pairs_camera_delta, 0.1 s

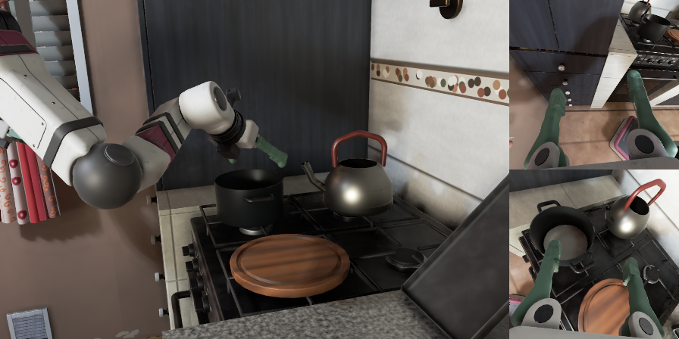R 4 -25 988, 42 41 81, 87 8 -49, 100. L -611 -70 1384, 91 35 21, 26 -11 -96, 100. Camera 1326, -4 -96 -28

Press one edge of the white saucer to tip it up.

R: position x=-10 y=+6 z=+40 rotation rx=-4.7 ry=-1.9 rz=+14.2 | L: position x=+0 y=+0 z=+1 rotation rx=+0.0 ry=+0.1 rz=+0.0
